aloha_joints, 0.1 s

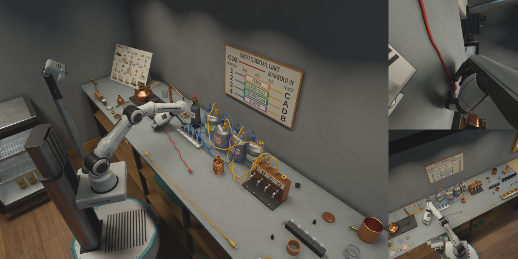R joints -34 52 63 3 120 133, 456 504 804, -21 65 -73, -95 -31 -1, 16, tips 24 40 155, 24 93 156, 9 62 105, -14 57 94, -30 56 85. Torso joints 375. Base. Camera 478 -1206 2029, 12 78 -61, 98 -19 -6
[-0.602, 0.909, 1.101, 0.056, 2.101, 2.314, 0.12, 0.024, 0.040, 0.155, 0.024, 0.093, 0.156, 0.009, 0.062, 0.105, -0.014, 0.057, 0.094, -0.030, 0.056, 0.085, 0.375, 0.000, 0.000, 0.000]

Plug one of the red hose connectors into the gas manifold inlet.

[-0.601, 0.916, 1.096, 0.055, 2.100, 2.313, 0.12, 0.024, 0.040, 0.155, 0.024, 0.093, 0.157, 0.008, 0.062, 0.105, -0.014, 0.057, 0.094, -0.030, 0.055, 0.085, 0.375, 0.000, 0.000, 0.000]
